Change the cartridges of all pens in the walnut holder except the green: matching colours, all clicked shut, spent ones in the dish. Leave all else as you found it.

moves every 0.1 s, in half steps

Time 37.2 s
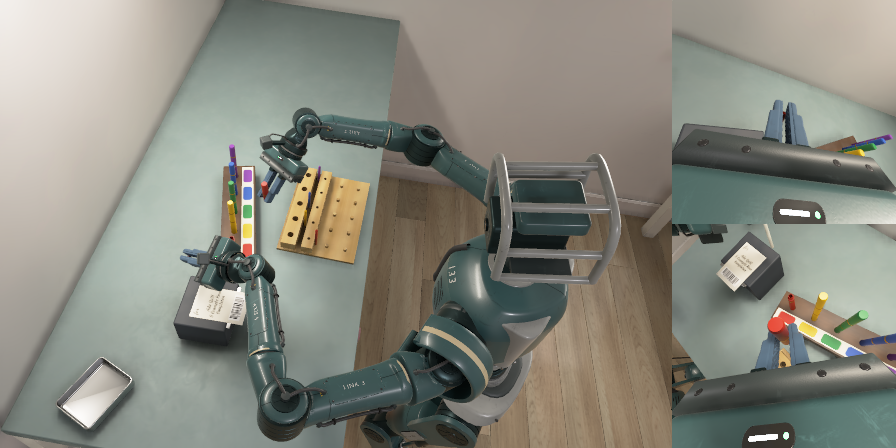C552 R475753461455577454428499570014e574725487 L432756417418541541531470590006e495727321

L450500423517470485500
L450502421517468485500
L452502422517468485500e509498479
L452502422515470485500e509494481
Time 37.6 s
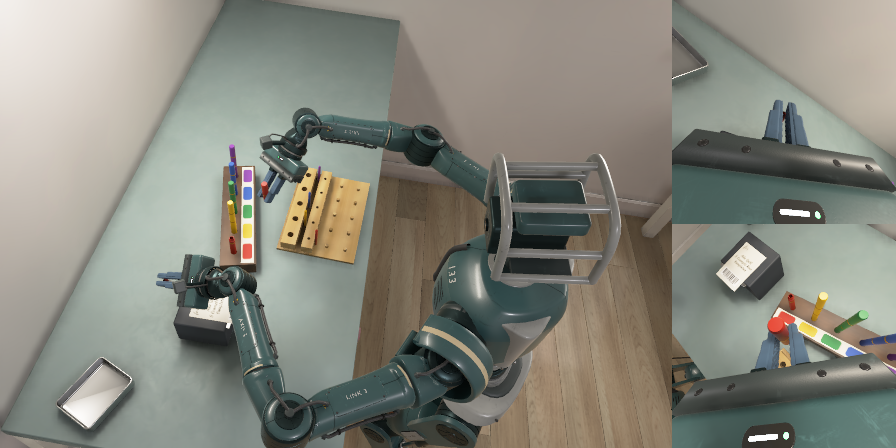C552 R475753461455577454428499570014e574725487 L421756401416546527505456590006e497728316

L452502422515470485500
L452506422517470485500
L452516424517470485500
L452530422515470485500
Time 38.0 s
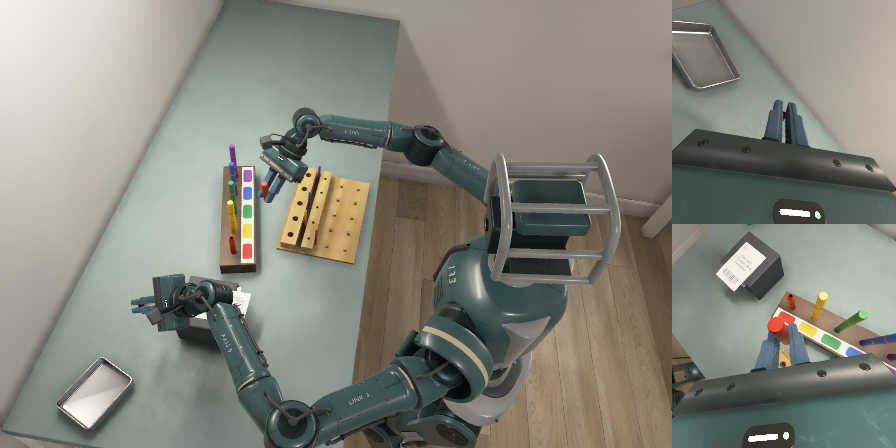C552 R475753461455577454428499570014e574726487 L411758384416553515481446582006e499728313

L452550422515468485500
L452562422515468485500
L454568426517470485500
L454570426517470487500
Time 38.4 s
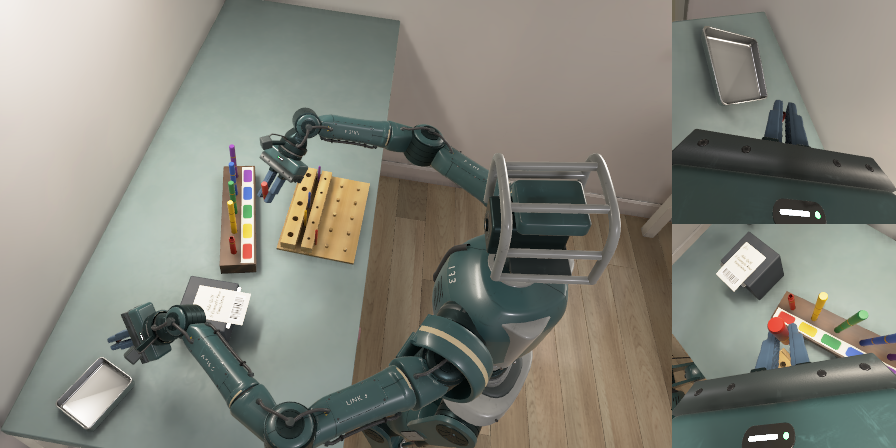C552 R475753461455577454428499570014e574726487 L400770368421561503457441568006e498732314

L456572424515470487500e491516519
L456572424515472485500e487516527
L460568434513474487500e486518533
L467562446511478489500
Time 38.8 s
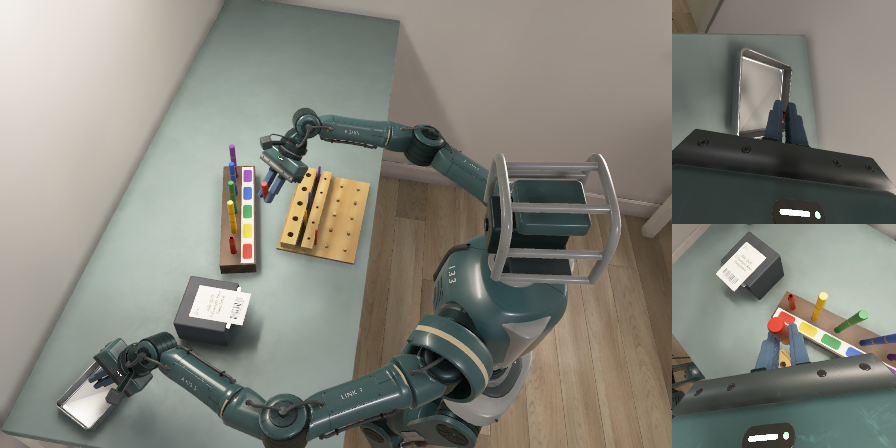C552 R475753461455577454428499570014e574726487 L391785353428569495438440551006e496735319

L478546465508486494500
L489528483504494498500
L498514494
L500504498500498500500
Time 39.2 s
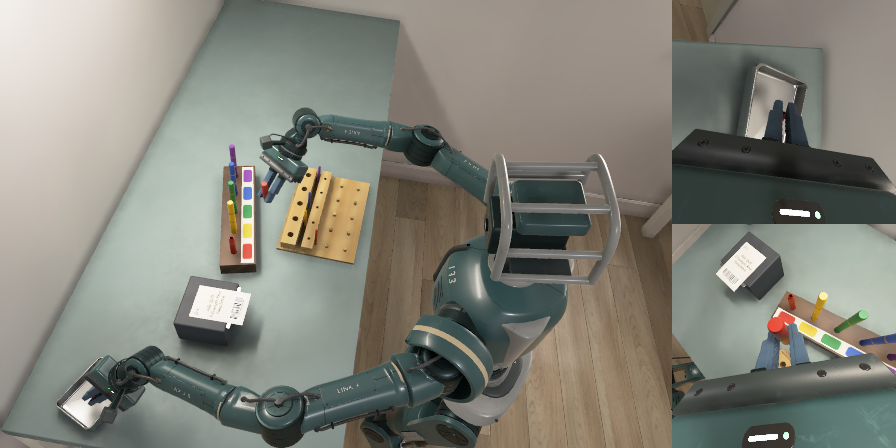C552 R475753461455577454428499570014e574726487 L388792348430571493434440544006e494739323

hold
hold
R503500516500502500500 L500498500500500500520
R508500534500506500500
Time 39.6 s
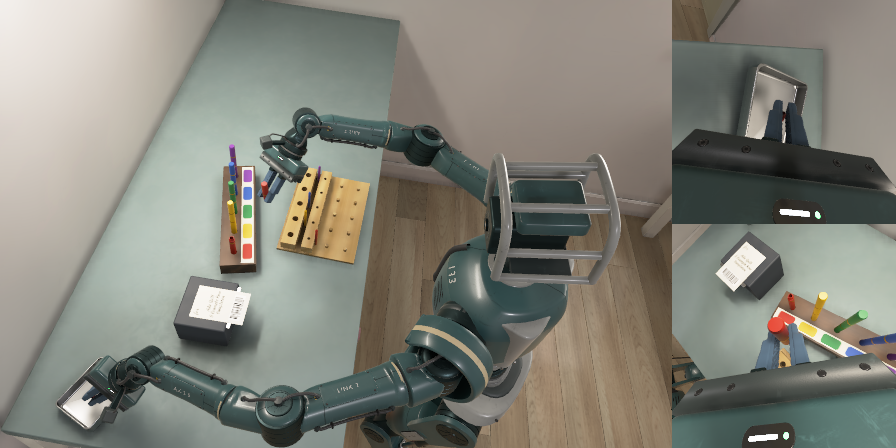C552 R476753462455577455428499570014e574726487 L388792348430571492433440544011e494739323

R513500565500512500500
R517500587500516500500 L500496502
R517500591500516500500 L502480506500502500500
R516500577500514500500 L507458514498504500500
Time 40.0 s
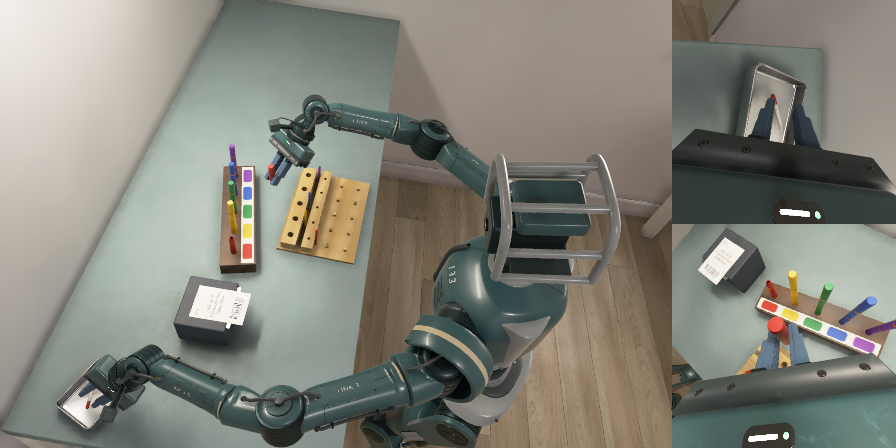C552 R479753478450577459436499577014e579726493 L388790348431572493433440544026e494738323

R511500548 L516436531494508502500
R505500522502504500500 L523422553492510504500
R500500508 L530424573490514505500
L536436582488518505500e500472502
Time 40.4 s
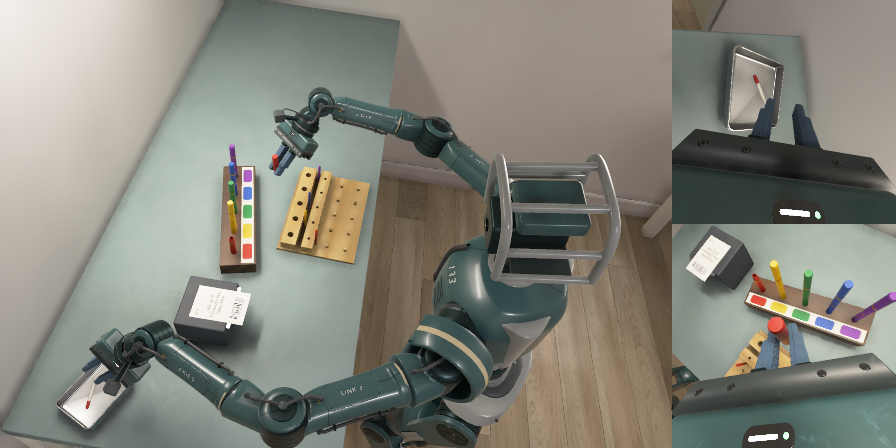C552 R480753485449577462439499579014e581726495 L392775358428569494438441552026e495733320

L541458594486520507500e499474510
R500500498 L543478600486520507500
L543490602486520507500
L544496604486522507500
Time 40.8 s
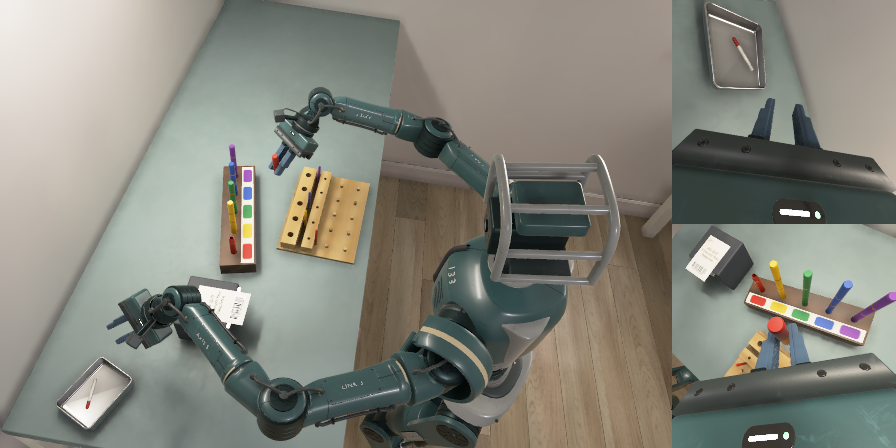C552 R480753485449577462439499579014e581726495 L402769379424565498450444566026e494729324

L543498602486522509500
L545500602486522509500
L546500604486522507500e490492547
L546500604486522507500e491486555
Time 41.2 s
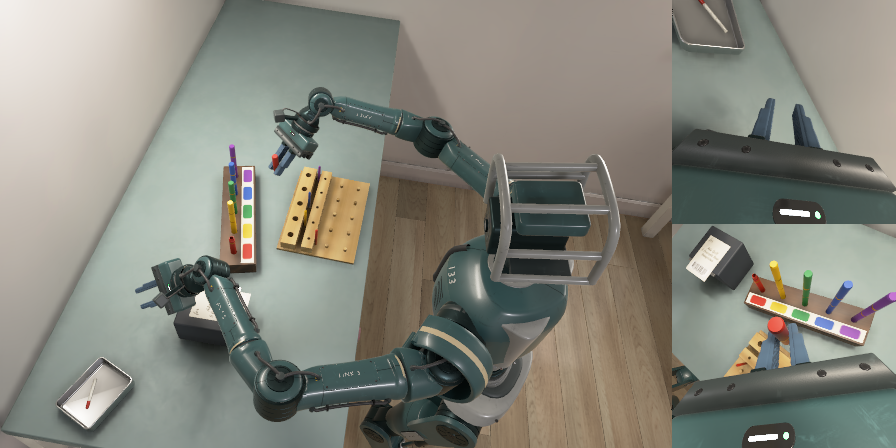C552 R480753485449577462439499579014e581726495 L412769400421561504465449578026e492728332

L546498604486520507500
L545498602486520507500
L549498600486522507500
L555498591486522509500
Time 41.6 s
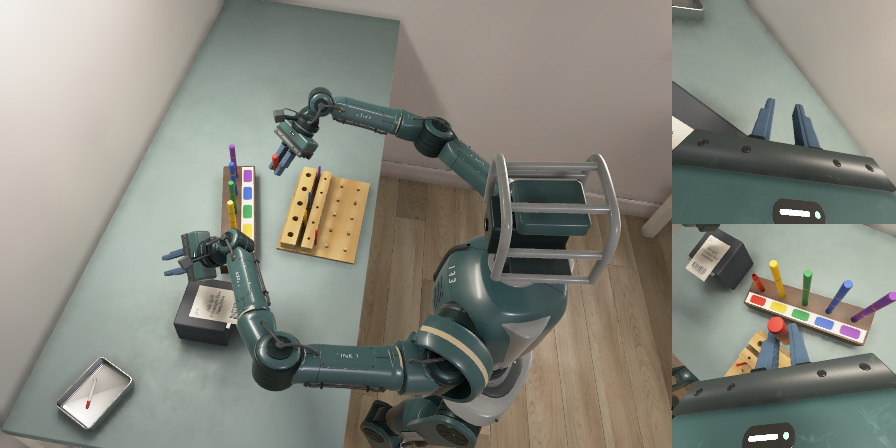C552 R480753485449577462439499579014e581726495 L420768419419557510478455586026e491726345

L570498576486522509500
L583500560486522507500
L595498547486522507500e503482518
L600498539486520507500
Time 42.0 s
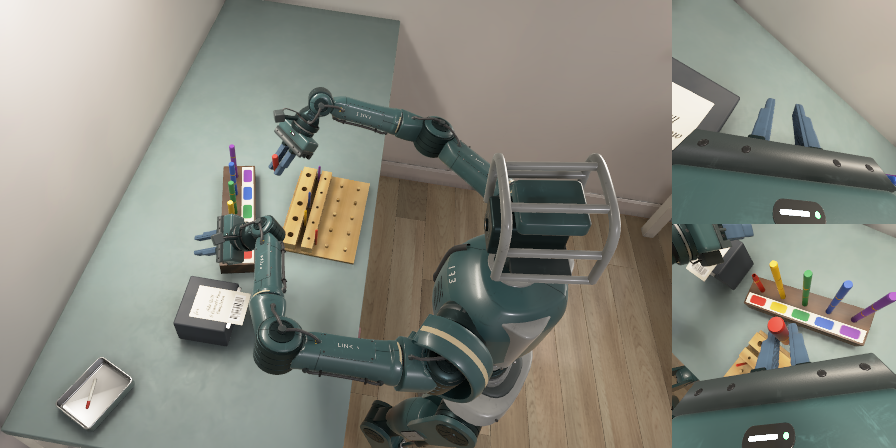C552 R480753485449577462439499579014e581726495 L439768436418554518498464593026e491725351

L604498535486520507500
L606502534486522507500
L606500536486522507500
L606500536484520507500
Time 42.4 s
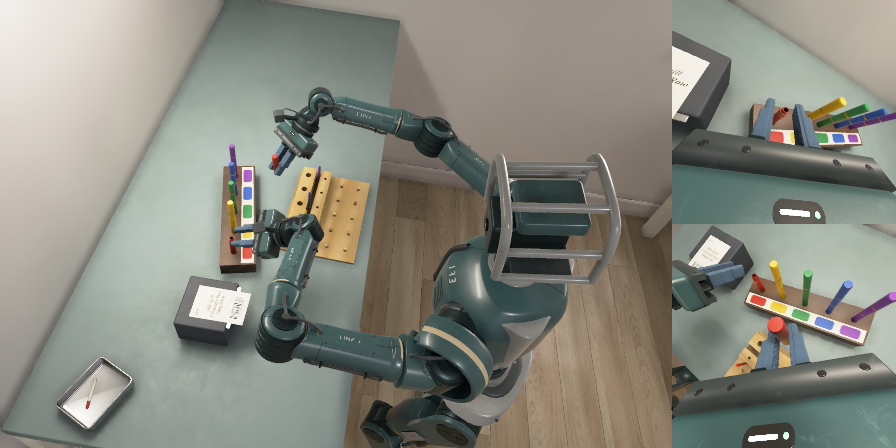C552 R480753485449577462439499579014e581726495 L462768443418551526514474596026e492722356

L606498534484520507500e513480549
L606500534486522507500e515480551
L606500534486522507500
L606500536486522509500
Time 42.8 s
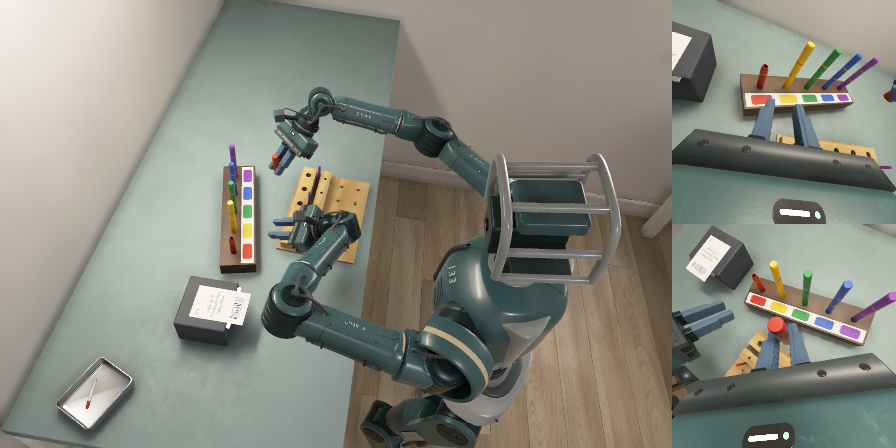C552 R480753485449577462439499579014e581726495 L484768450420550533530485594026e495718367

L606504536486520509500
L604514535486520507500
L594534531486518505500
L577550526490516505500
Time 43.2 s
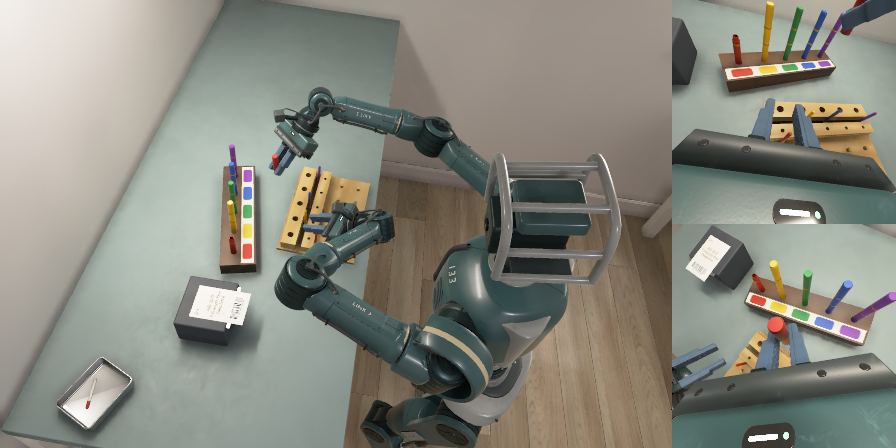C552 R480753485449577462439499579014e581726495 L506771457422549540544497590026e501719382

L549548517494510504500
L524536509496506502500
L506518504
hold
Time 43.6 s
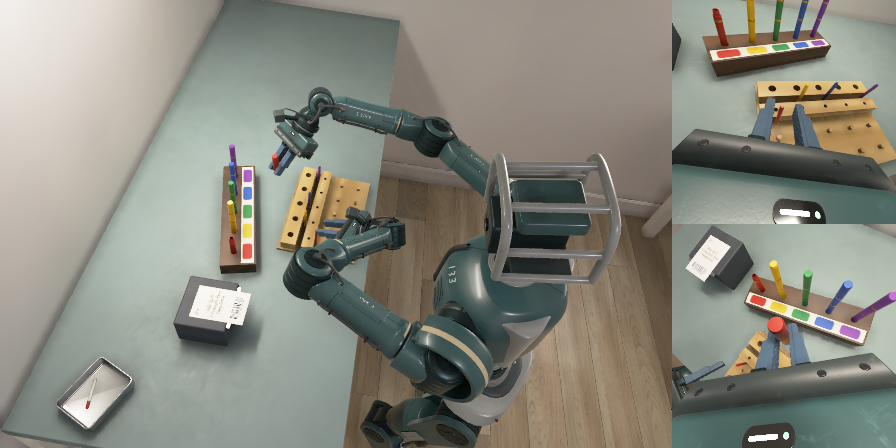C552 R480753485449577462439499579014e581726495 L513779459424549542549501587026e504723389

hold
hold
hold
L496504500
L490512501
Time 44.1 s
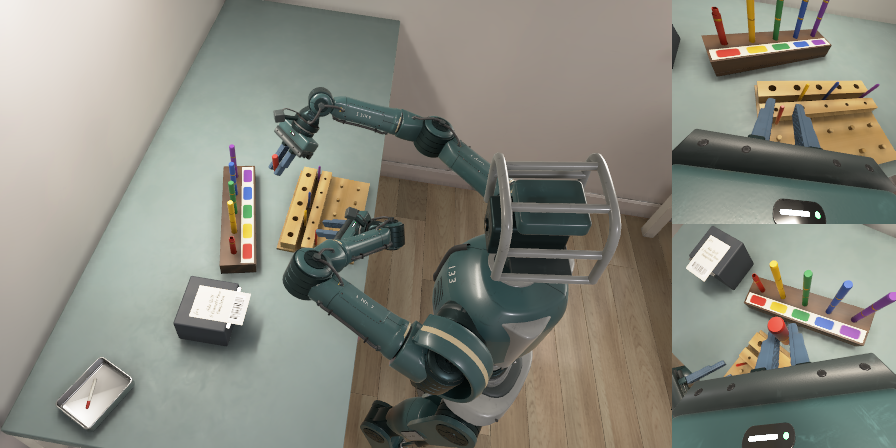C552 R480753485449577462439499579014e581726495 L513780459424549542549501587026e504723388

L484522505
L480526509
L482524509
L488516505
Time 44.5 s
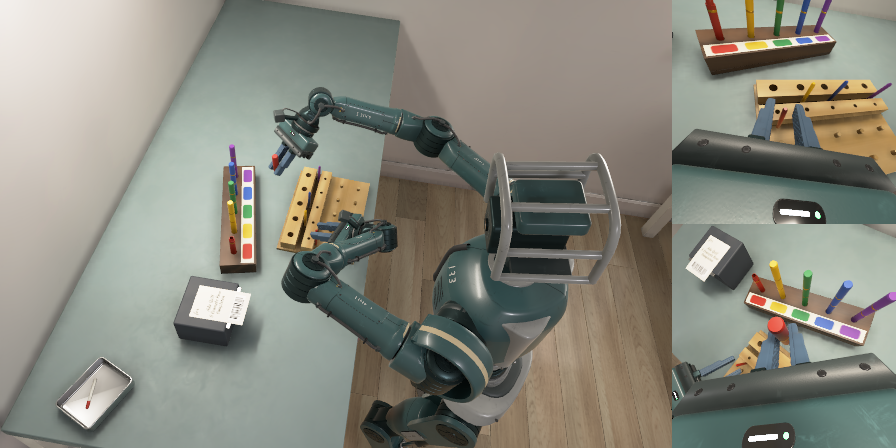C552 R480753485449577462439499579014e581726495 L509784461424549542549501587026e503726388

L494508502
hold
hold
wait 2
L500500500500500500480
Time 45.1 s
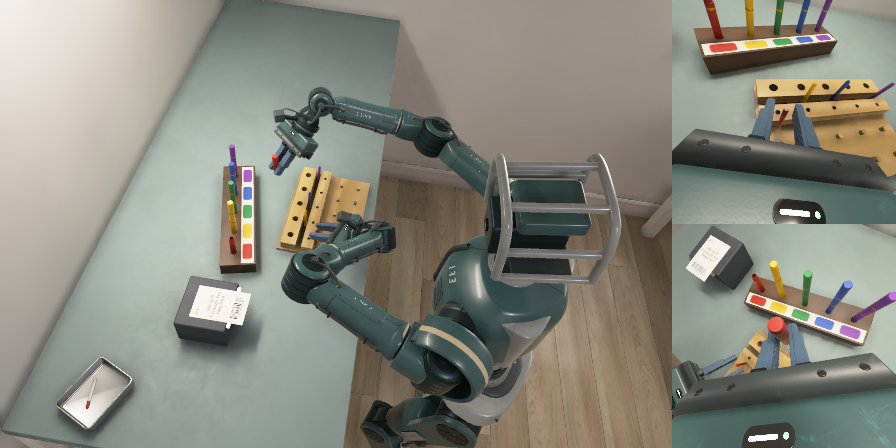C552 R480753485449577462439499579014e581726495 L509785461424549542549501587026e503726388

L502500502
hold
hold
hold
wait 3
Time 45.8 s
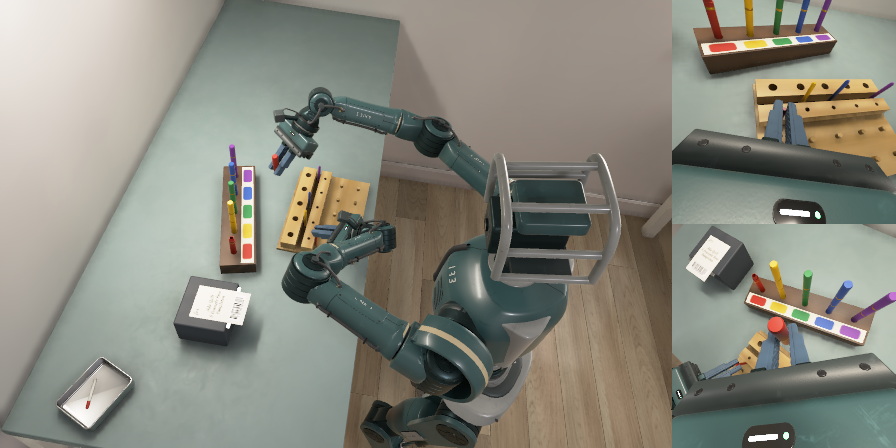C552 R480753485449577462439499579014e581726495 L509785461424549542549501587006e503726388

R497500484498498500500 L500484500e500484496
R494500464498494500500 L500466500e502474496
R487500435500488500500 L496440498e499460486
R481500413502484500500 L490420497
